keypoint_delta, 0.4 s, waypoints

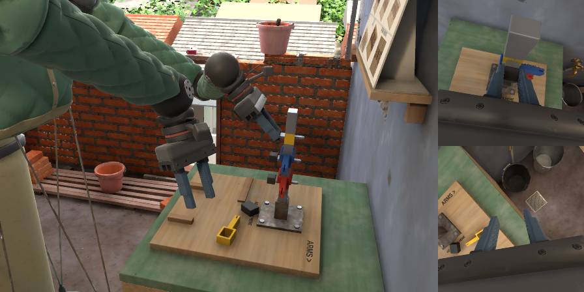R -34 411 653, 27 93 -26, -69 0 -73, 42. L 147 380 914, 66 73 -18, -26 0 -97, 23. Camera 652, 0 42 91, 100 -1 0

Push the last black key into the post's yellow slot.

R500500500 L501501500494499481504499518
